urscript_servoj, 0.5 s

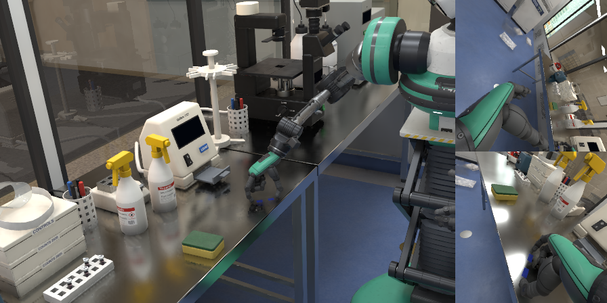R joints -38 39 29 124 23 -56 61, 351 -457 12, 16 16 -97, 69 -72 -1, 43, tips 15 7 119, 15 87 120, 6 43 75, -10 40 66, -22 39 60. L joints 15 26 -6 115 74 -59 63, 501 75 220, -5 -99 -13, -93 -1 38, 96, tips 15 12 123, 21 -106 124, 4 -106 125, -13 -107 122, -28 -104 102. Torso joints 228. Camera 1524 229 764, -76 -52 -40, -54 84 -8
servoj([-0.6659, 0.6782, 0.5027, 2.1721, 0.4025, -0.9742, 1.0685]) # right
rq_move(141) # right
set_thumb([0.015, 0.007, 0.119]) # right
set_index([0.015, 0.087, 0.120]) # right
set_middle([0.006, 0.043, 0.075]) # right
set_ring([-0.010, 0.040, 0.066]) # right
set_little([-0.022, 0.039, 0.060]) # right
servoj([0.2664, 0.4600, -0.1023, 2.0108, 1.2875, -1.0345, 1.0983]) # left
rq_move(0) # left
set_thumb([0.015, 0.012, 0.123]) # left
set_index([0.021, -0.106, 0.124]) # left
set_middle([0.004, -0.106, 0.125]) # left
set_ring([-0.013, -0.107, 0.122]) # left
set_little([-0.028, -0.104, 0.102]) # left
set_torso([0.228])

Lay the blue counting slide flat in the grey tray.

servoj([-0.6570, 0.6769, 0.4888, 2.1571, 0.3946, -0.9630, 1.0682]) # right
rq_move(140) # right
set_middle([0.007, 0.043, 0.075]) # right
set_ring([-0.010, 0.040, 0.067]) # right
set_little([-0.021, 0.039, 0.060]) # right
servoj([0.2685, 0.4595, -0.1037, 2.0094, 1.2862, -1.0347, 1.0991]) # left
